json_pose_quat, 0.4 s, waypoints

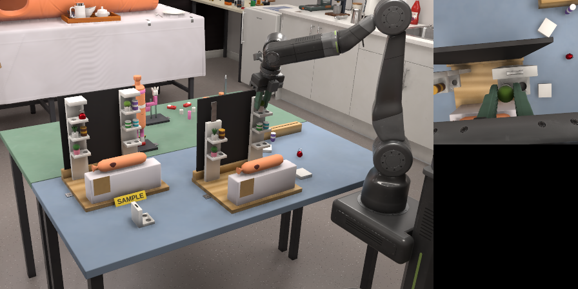R 462 220 1042, 25 -1 -97, -1 -100 0, 23. Base. Camera -827 1280 1607, 76 -52 -40, -55 -83 3
{"arm": {"position": [0.462, 0.220, 1.042], "rotation": [0.002, 0.992, -0.007, 0.126], "gripper": 0.023}, "base": [0.000, 0.000, 0.000]}

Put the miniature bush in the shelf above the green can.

{"arm": {"position": [0.462, 0.220, 1.038], "rotation": [0.000, 0.992, -0.004, 0.126], "gripper": 0.019}}
